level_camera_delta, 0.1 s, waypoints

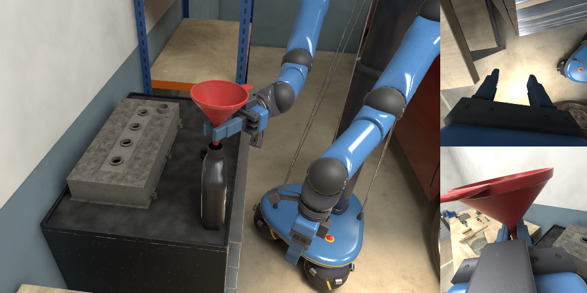R 1 407 580, -72 -1 -69, -69 0 72, 18. L 202 668 482, -11 99 -5, 47 10 88, 58. Camera 675, 2 61 79, 100 -3 0

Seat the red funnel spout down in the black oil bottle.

R498523500501500500484 L500500500
